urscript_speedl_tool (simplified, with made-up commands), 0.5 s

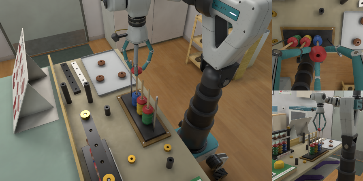R 4 527 638, 0 100 1, 8 -1 100, 40, tips 0 -26 199, 23 14 199, -23 13 199. Base. Camera 765, 0 71 70, 100 0 0

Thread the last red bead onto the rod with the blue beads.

speedl(in_tool([0.000, -0.001, 0.159, -0.01, 0.00, 0.00]), a=5)
rq_move(219)
set_thumb([0.000, 0.000, 0.000])
set_index([0.000, 0.000, 0.000])
set_middle([0.001, 0.003, 0.001])
set_base([0.000, 0.000, 0.000])
